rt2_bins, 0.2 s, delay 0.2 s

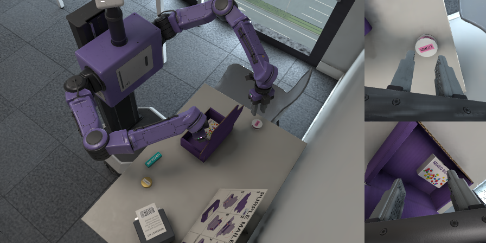R 509 -11 114, -8 34 -94, -84 49 24, 67. L 623 252 94, 17 -11 -98, 45 89 -2, 34. Base. Camera 868 -527 1230, -34 39 -86, 74 67 1

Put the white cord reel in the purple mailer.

0 131 97 131 135 152 72 74 129 128 128 128 128 128 163 128 128 128
